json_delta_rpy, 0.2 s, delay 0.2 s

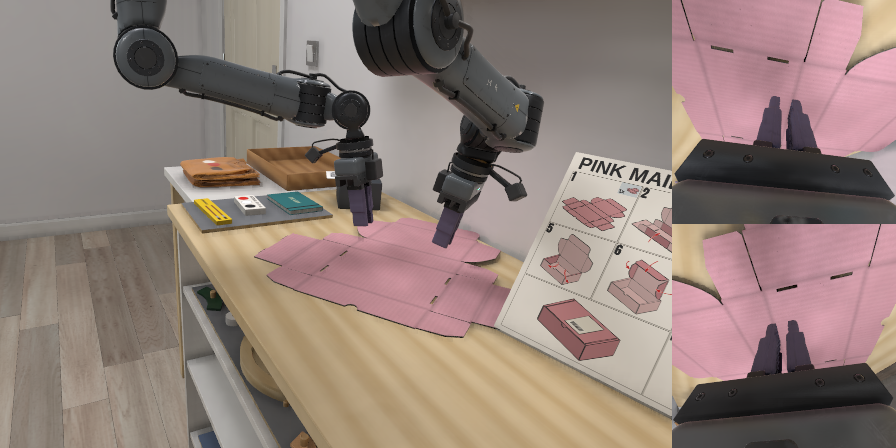R 482 -43 85, -12 17 -98, -83 -55 1, 13. L 393 94 84, 11 -17 -98, 84 54 0, 13. Base. Camera -93 -693 402, 45 83 -34, 89 -46 6

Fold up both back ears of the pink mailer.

{"right": {"position": {"x": -0.5, "y": 0.0, "z": -18.2}}, "left": {"position": {"x": -0.3, "y": 0.5, "z": -18.5}}}
